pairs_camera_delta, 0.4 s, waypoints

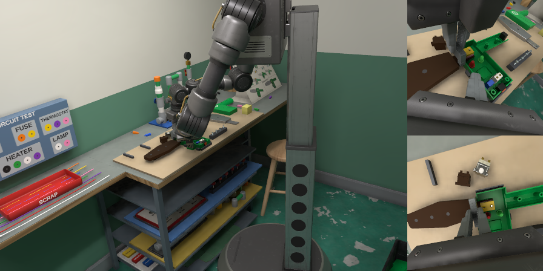R -135 -21 1791, -8 85 53, 61 -37 70, 13. L -72 20 1750, -3 25 97, 99 -12 6, 0. Base. Camera 797, -8 -91 -41

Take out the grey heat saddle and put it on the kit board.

R: position x=+27 y=-55 z=+19 rotation rx=-0.1 ry=+0.3 rz=-0.2 grip=-13 | L: position x=+0 y=+10 z=+1 rotation rx=-1.1 ry=+0.4 rz=+0.0 | base forward=+0 left=+0 turn_left=+0.0
